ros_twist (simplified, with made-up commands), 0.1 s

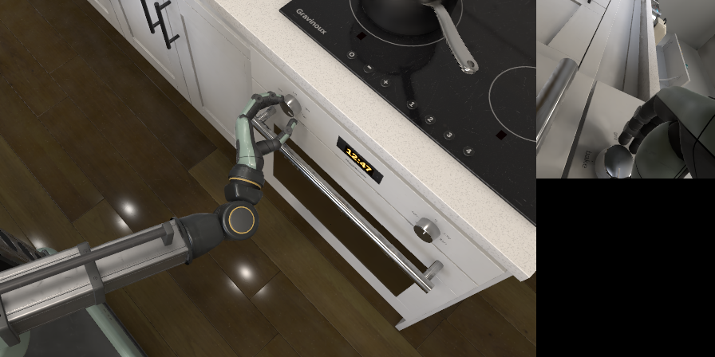R 111 794 817, 6 100 -2, -96 6 26, 37, tips 16 21 124, 21 74 126, 4 72 126, -12 66 122. Camera 458 442 1634, -30 27 -92, 68 74 0

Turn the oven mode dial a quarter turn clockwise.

twist: {linear: {x: 0.146, y: -0.137, z: 0.003}, angular: {x: 0.01, y: -0.98, z: 0.00}}
gripper: {position: 0.053}
thumb: {thumb_x: 0.000, thumb_y: -0.025, thumb_z: 0.003}
index: {index_x: 0.000, index_y: 0.032, index_z: 0.000}
middle: {middle_x: 0.000, middle_y: 0.035, middle_z: 0.000}
ring: {ring_x: 0.000, ring_y: 0.046, ring_z: 0.000}
